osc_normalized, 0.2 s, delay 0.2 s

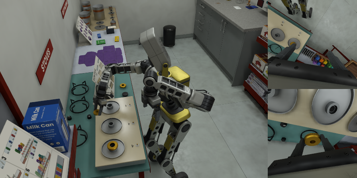R 504 -162 192, 37 7 -93, -18 98 0, 54. L 330 310 490, 0 0 -100, 0 100 0, 110. Base. Camera 750 1030 1285, -33 -72 -61, -88 46 -6

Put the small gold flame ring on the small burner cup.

[-0.147, 0.182, -0.107, 0.000, 0.000, 0.000, 0.20, 0.000, 0.000, 0.000, 0.000, 0.000, 0.000, -1.00, 0.000, 0.000, 0.000]
